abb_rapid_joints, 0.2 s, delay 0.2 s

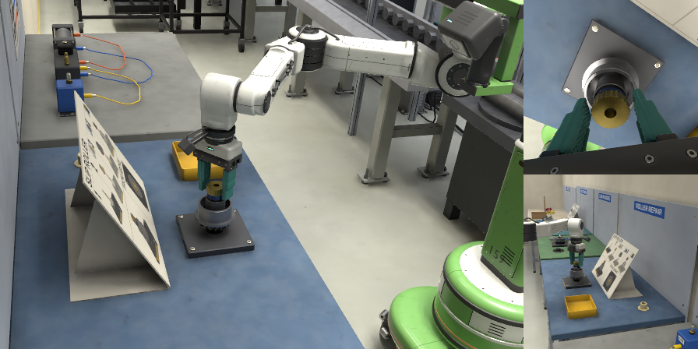R joints 32 92 -93 86 92 -87 -163, 940 41 128, 0 0 -100, 60 -80 0, 53. Torso joints 407. Base. Camera 1286 1124 816, -33 -80 -49, -94 34 8
MoveAbsJ [32.0,91.5,-92.8,86.2,91.7,-87.4,-162.8], vmax, fine, tool0;
g_MoveTo 53.5;
Set_torso [407.2];
Set_base [0.0,0.0,0.0];

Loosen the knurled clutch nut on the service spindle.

MoveAbsJ [32.0,91.8,-93.1,86.2,92.1,-87.1,-131.2], vmax, fine, tool0;
